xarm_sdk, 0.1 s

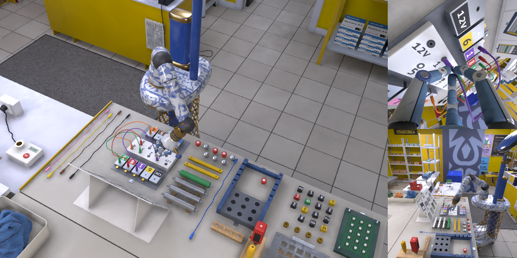R 518 269 920, 30 -48 -83, 44 -70 56, 6, tips 0 -11 147, 10 6 147, -9 5 146. Base. Camera 1516 963 2382, -62 -31 -72, -49 87 4
arm.set_servo_cartesian([517.6, 268.8, 919.6, 145.8, 0.3, 32.2])
arm.set_gripper_position(36)
arm.move_thumb(0.0, -11.4, 146.7)
arm.move_index(9.7, 5.5, 146.5)
arm.move_middle(-9.5, 4.7, 146.0)
base.move(0.0, 0.0, 0.0)

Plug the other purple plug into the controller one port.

arm.set_servo_cartesian([519.0, 266.8, 918.3, 154.4, 0.3, 32.2])
arm.set_gripper_position(48)
arm.move_thumb(0.0, -12.0, 146.8)
arm.move_index(10.4, 5.8, 146.6)
arm.move_middle(-10.3, 5.9, 146.3)
base.move(-0.1, -0.2, 0.0)
